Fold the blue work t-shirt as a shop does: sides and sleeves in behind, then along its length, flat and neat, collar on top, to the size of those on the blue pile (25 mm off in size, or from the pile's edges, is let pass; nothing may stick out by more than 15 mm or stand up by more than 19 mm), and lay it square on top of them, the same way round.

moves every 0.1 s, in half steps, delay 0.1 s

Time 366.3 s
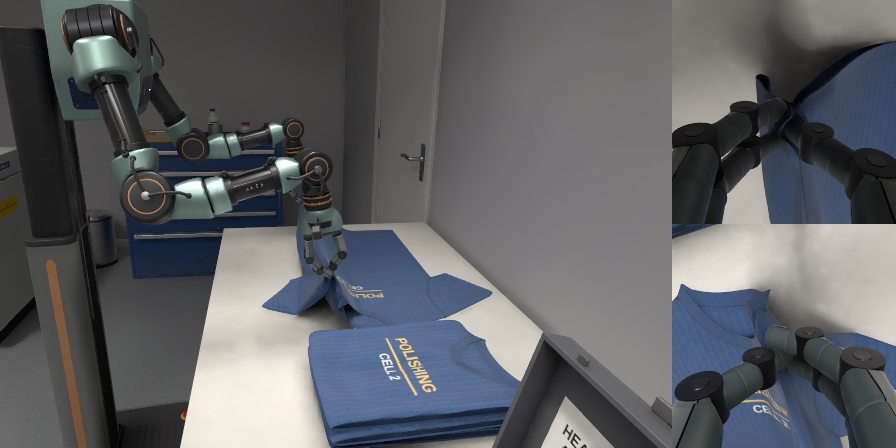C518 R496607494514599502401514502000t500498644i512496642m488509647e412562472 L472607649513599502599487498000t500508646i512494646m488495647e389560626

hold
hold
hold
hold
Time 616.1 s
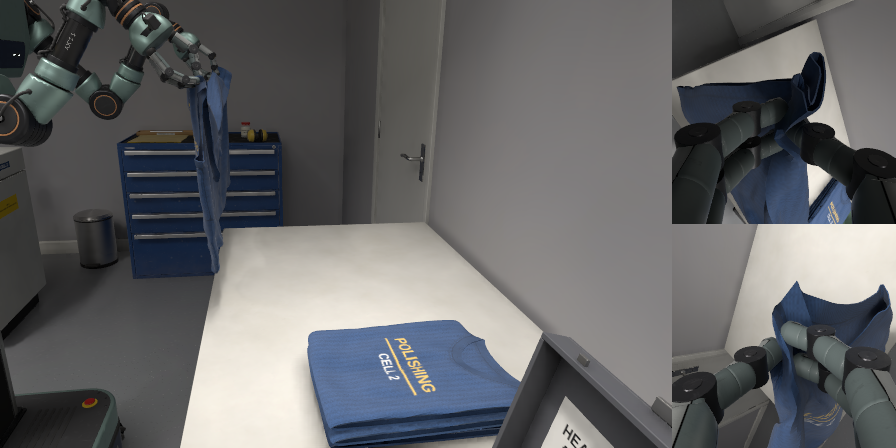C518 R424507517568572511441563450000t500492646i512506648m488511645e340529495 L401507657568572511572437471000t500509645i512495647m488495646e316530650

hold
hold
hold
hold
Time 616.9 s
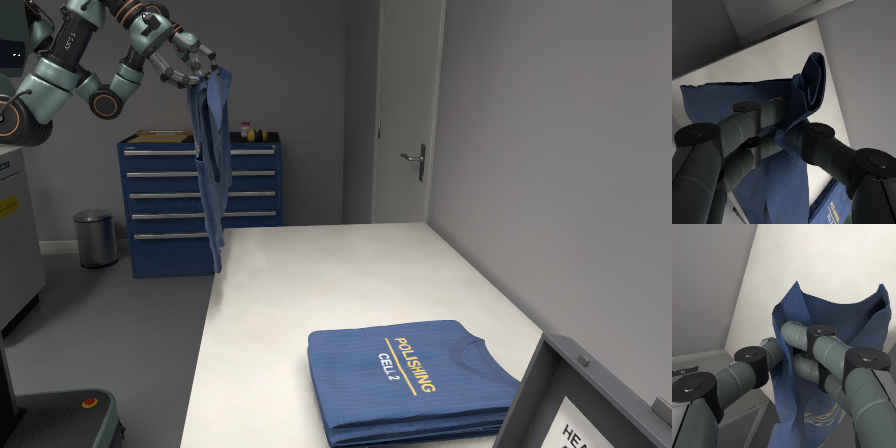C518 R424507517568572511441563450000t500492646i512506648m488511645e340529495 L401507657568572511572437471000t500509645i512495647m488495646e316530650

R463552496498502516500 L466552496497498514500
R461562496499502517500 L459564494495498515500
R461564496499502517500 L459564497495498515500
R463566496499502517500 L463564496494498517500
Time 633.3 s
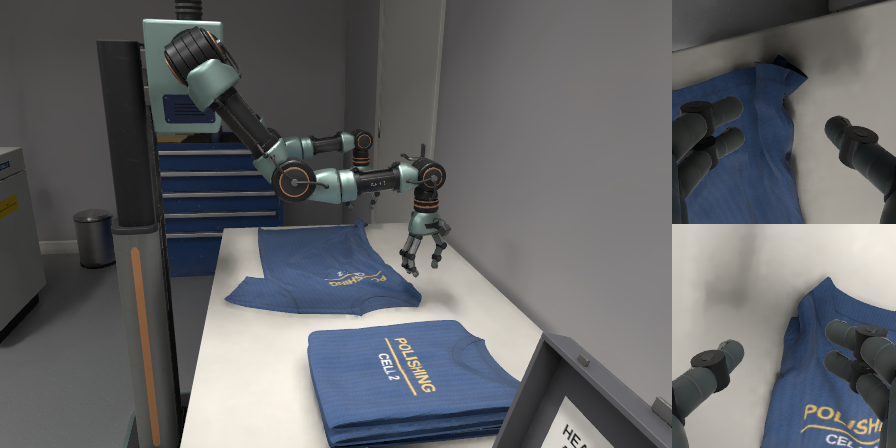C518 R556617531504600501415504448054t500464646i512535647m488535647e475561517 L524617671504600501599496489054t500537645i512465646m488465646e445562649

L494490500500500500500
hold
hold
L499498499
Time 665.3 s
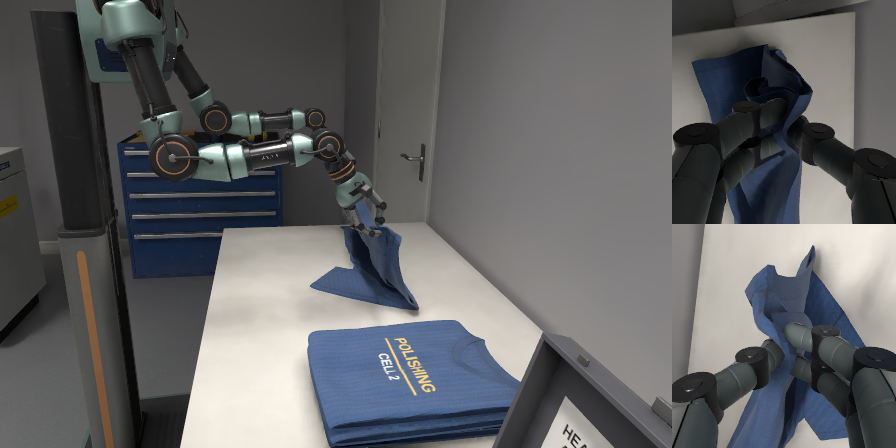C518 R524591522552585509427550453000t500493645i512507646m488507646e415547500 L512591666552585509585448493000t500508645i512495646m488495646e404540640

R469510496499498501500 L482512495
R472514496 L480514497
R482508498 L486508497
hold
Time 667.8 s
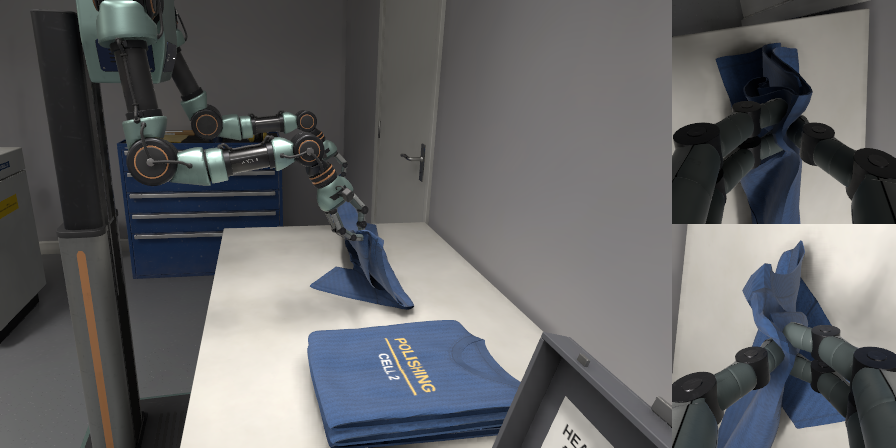C518 R513594521552585509428549451000t500493645i512507646m488507646e405549498 L504593665552585509585449492000t500508645i512495646m488495646e396544640

R477498496500498500500 L475498496501502501500
R484498498
L494498500
hold
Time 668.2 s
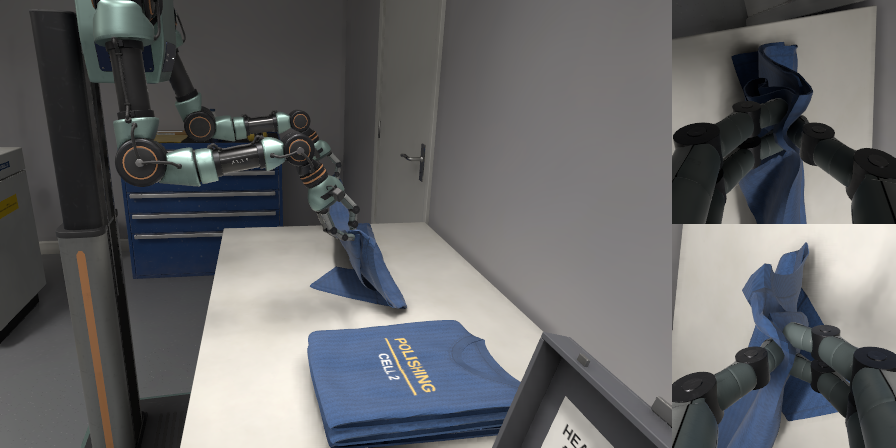C518 R509593520552585509428549450000t500493645i512507646m488507646e401549496 L499593664551585509586449491000t500508645i512495646m488495646e392545640

hold
hold
hold
hold
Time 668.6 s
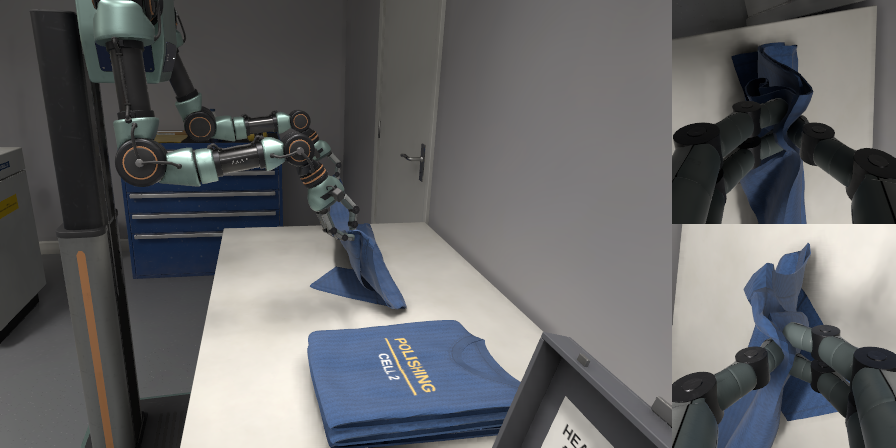C518 R509593520552585509428549450000t500493645i512507646m488507646e401549496 L499593665551585509586449491000t500508645i512495646m488495646e392545640

hold
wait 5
R487512498 L487512498500500497500
R476526498500500497500 L477526499
R469532499 L472532499500498497500
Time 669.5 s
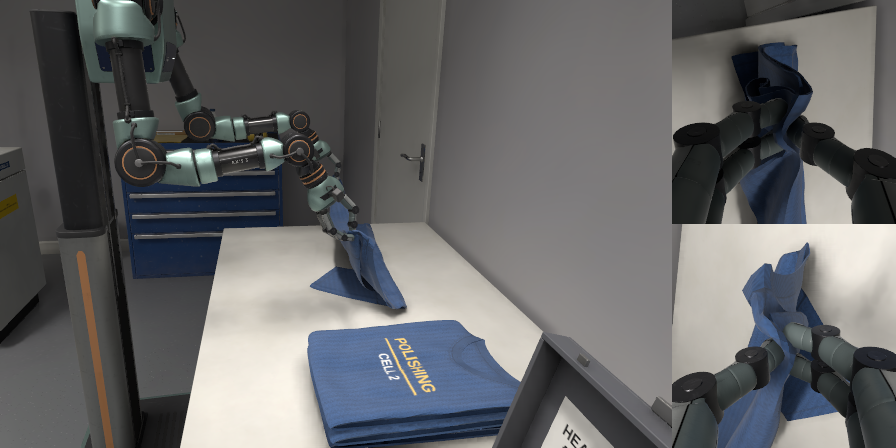C518 R508595520552585509428549450000t500493645i512507646m488507646e400549496 L499595664552585509585449491000t500508645i512495646m488495646e391545640

R470530498500500497500 L472530499500498494500
R473530498500500497500 L472530499
R472532496500500497500 L473532498
R473532498502500496500 L473532498500498497500
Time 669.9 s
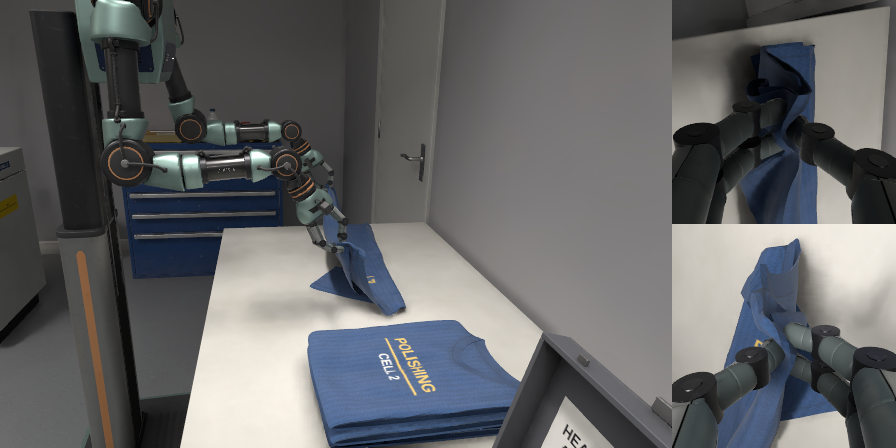C518 R502602520553584509429550450000t500493645i512507646m488507646e393549496 L493602664554584509584447492000t500508645i512495646m488495646e384547639

R473532498 L475530496
R473530498500502497500 L473530498500500497500
R472532499500502497500 L473530498499500496500
R470532498502500496500 L472532499499498496500
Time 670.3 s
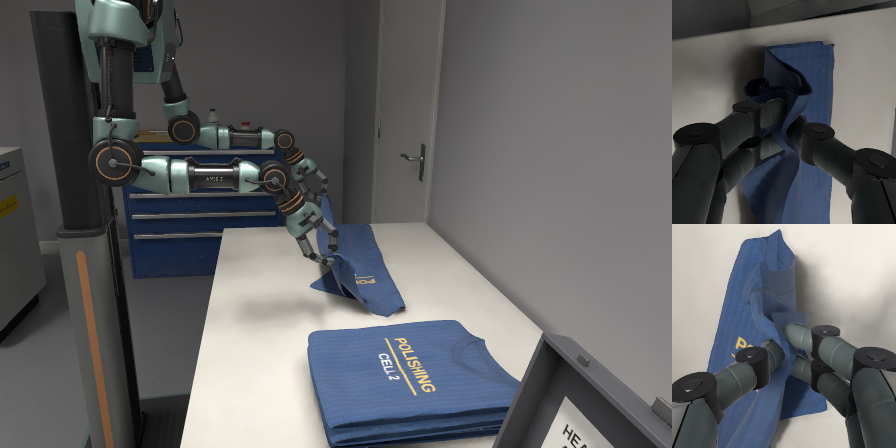C518 R497609519555583510430552451000t500493645i512507646m488507646e387549496 L488609664555583510583445492000t500508645i512495646m488495646e379548639

R472532496502498493500 L473532498499496493500
R472534496502500493500 L472534496499496493500
R473532498502500493500 L472532496499496493500
R470532498500500494500 L473532498499496493500
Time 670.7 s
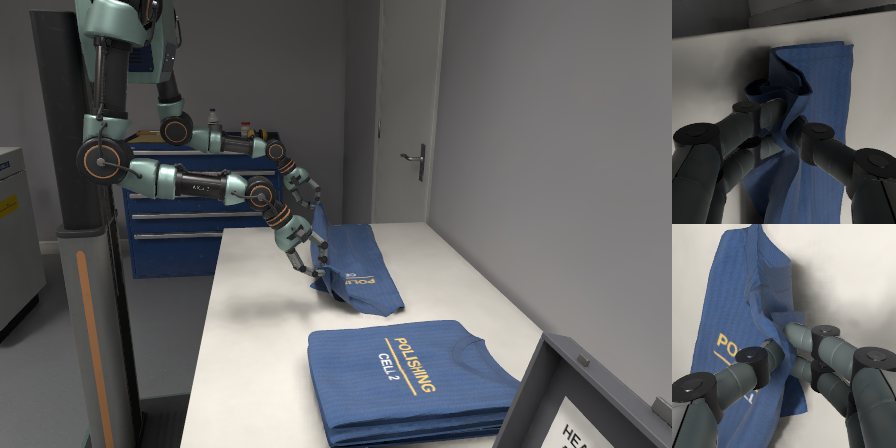C518 R491617519559580510433555451000t500493645i512507646m488507646e382548496 L482616663559580510581442495000t500508645i512495646m488495646e373549638

R473532498500500492500 L475532499499496493500
R476530498502500493500 L477530499499496493500
R477528499502500493500 L477528496497496491500
R480524499500500492500 L480524497495494491500
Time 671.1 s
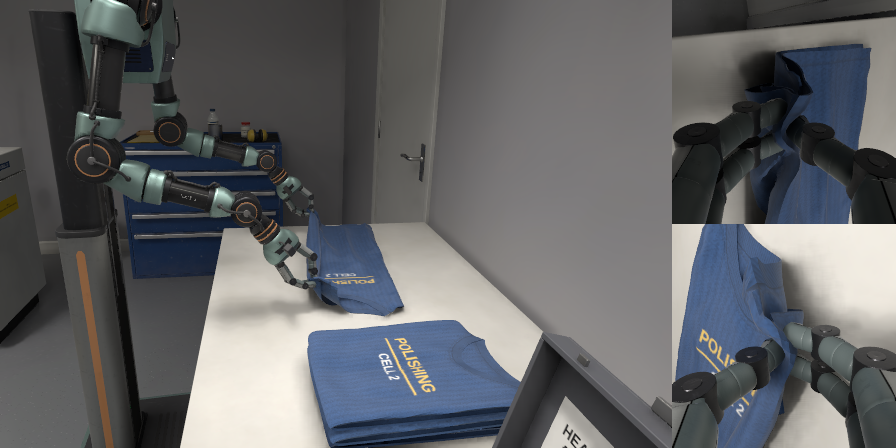C518 R485624519562577511435559452000t500493645i512507646m488507646e377547497 L477624663562577511578437498000t500508645i512495646m488495646e369549637

R480524497500498492500 L482522498493490490500
R483520497500498492500 L482520498490490490500
R484518498499498490500 L482520498490490490500
R484516498499498490500 L486516500492488488500
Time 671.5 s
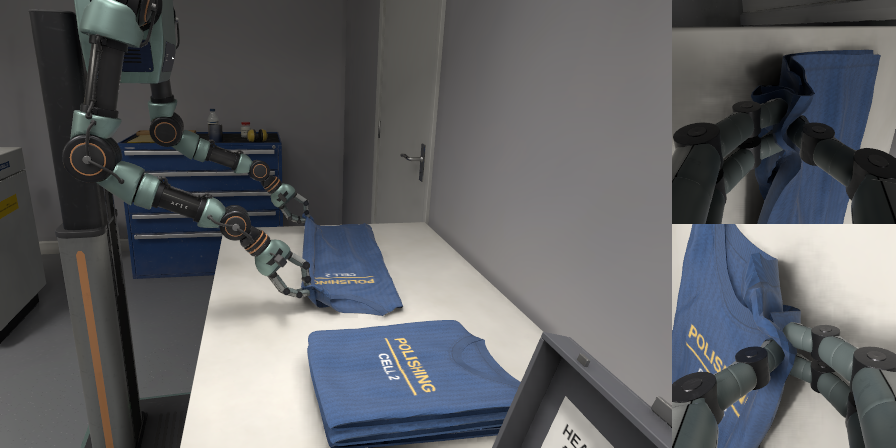C518 R482629518567573512440563451000t500493645i512507646m488507646e375547497 L473629663567573511573432506000t500508645i512495646m488495646e367549636

R486514500500498492500 L487514498493490490500
R492508500 L490508498495494494500
R496502498
hold
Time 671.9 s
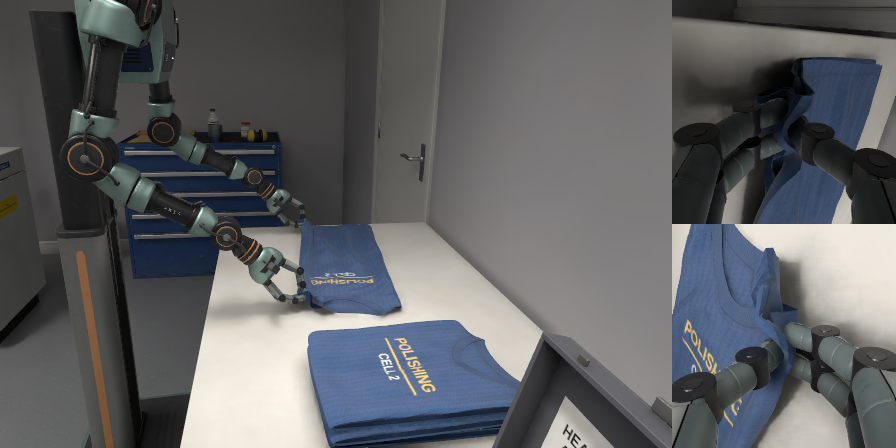C518 R480632518571569512444566450000t500493645i512507646m488507646e374547498 L471632663571569512568428515000t500508645i512495646m488495646e365549636

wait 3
L500498500
hold
hold
L499498499
hold
hold
R494498500 L493498498
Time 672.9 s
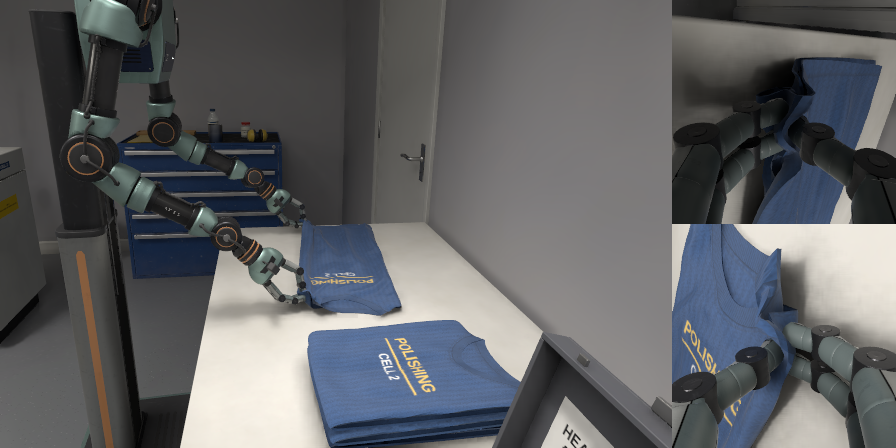C518 R480632518571569512444566450000t500493645i512507646m488507646e374547498 L471632663571570512568428515000t500508645i512495646m488495646e365549636

R492496500 L487496498503500500500
R492496500 L486496500503502500500
R492496500499498499500 L484496498
R492496500 L486496500
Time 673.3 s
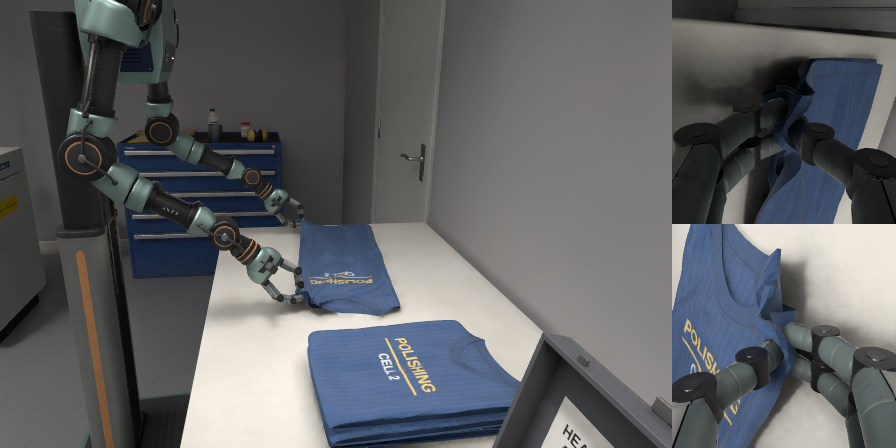C518 R478632518571569512444566450000t500493645i512507646m488507646e373546498 L469632662571570512568428513000t500508645i512495646m488495646e364549636

R493496498 L486496500501502499500
hold
R496498498
hold
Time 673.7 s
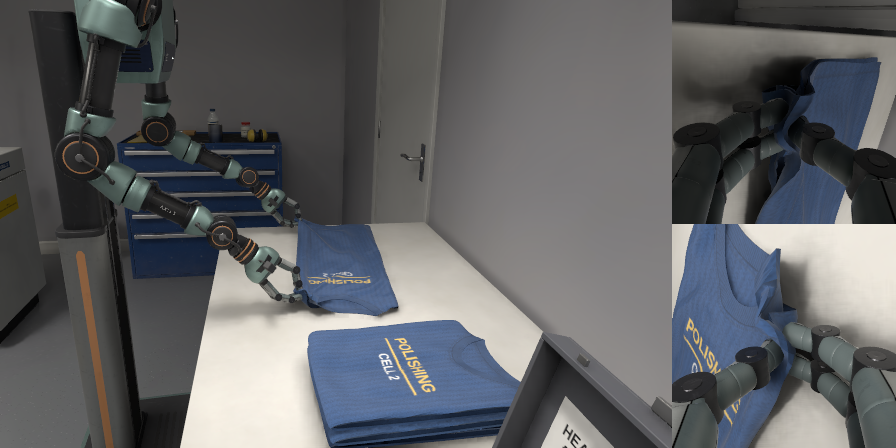C518 R477632518571569513445566449000t500493645i512507646m488507646e372546497 L467632662571569512568428512000t500508645i512495646m488495646e361549636

hold
hold
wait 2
R499496499 L497494500501500501500t500473483
R499492499t500519488i500487493m500486493 L497492500503502503500t500480488i500514492m500513493
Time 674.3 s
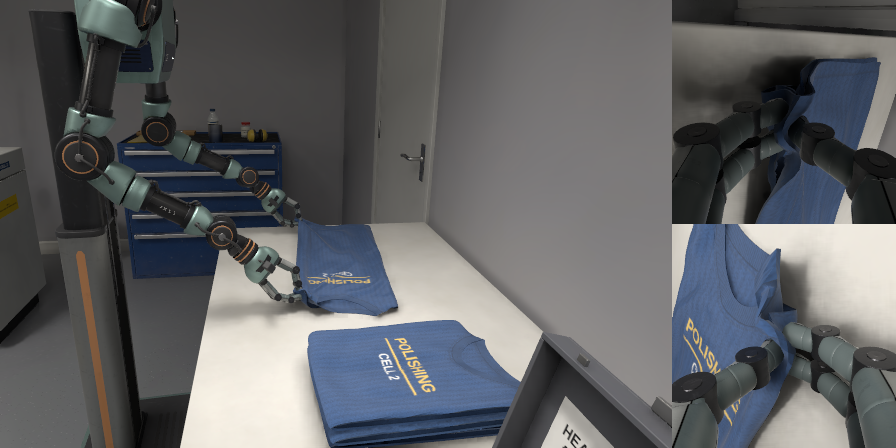C518 R477632518571569513445566449000t500493645i512507646m488507646e372546497 L467632662571569512568428512000t500508645i512495646m488495646e361549636

R497492500500500503500t500499497i500503499m500503499 L497492500504502502500t500500496i500496498m500495498
R497492500t500482500i500518500m500518500 L497492500503502500500t500517500i500480501m500480501
R497492500t500478501i500521501m500521501 L497492497501504501500t500521501i500477501m500477501
R497492500t500480501i500519501m500519501 L496492498503504503500t500520502i500479501m500480501
